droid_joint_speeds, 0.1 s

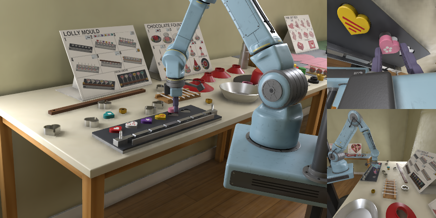R joints 32 35 10 127 -30 27 -26, 411 -165 825, -9 -3 -100, 30 -95 0, 38. Torso joints 490. Base. Camera 145 1149 1303, 22 -91 -34, -96 -26 7

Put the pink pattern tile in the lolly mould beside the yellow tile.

[-0.03, 0.05, -0.03, 0.00, -0.01, -0.06, 0.04, 0.58, 0.000, 0.000, 0.000, 0.00]
